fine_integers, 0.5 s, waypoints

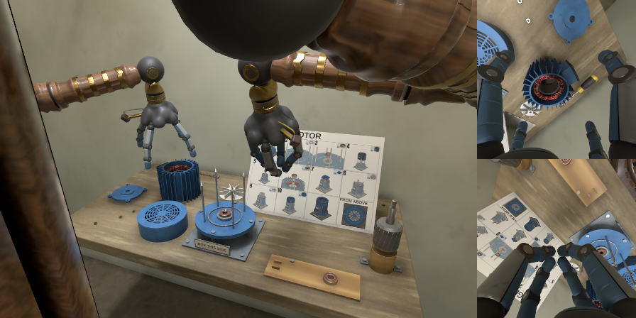R 553 -144 247, 33 -10 -94, 0 99 -11, 13, tips 0 -16 179, 17 0 179, 0 16 179, -16 0 179. L 678 307 198, 17 6 -98, -3 100 6, 195, tips 0 110 179, 110 0 179, 0 -110 179, -110 0 179. Base. Camera -138 -316 569, 85 35 -39, 37 -93 -2
55342,-14415,24722,-202,28029,-1533,1297,0,-1632,17890,1651,-32,17910,24,1625,17902,-1649,-23,17863,67834,30748,19834,-396,29681,899,19540,0,10974,17884,10982,0,17879,0,-10983,17879,-10978,0,17881,0,0,0

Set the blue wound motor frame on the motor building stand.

57315,-34121,27729,-162,23641,-3260,1330,0,-1642,17892,1691,-31,17941,24,1655,17916,-1659,-22,17910,70038,28351,16021,3543,31228,45,19540,0,10979,17881,10987,0,17877,0,-10987,17877,-10986,0,17877,1,10,-1
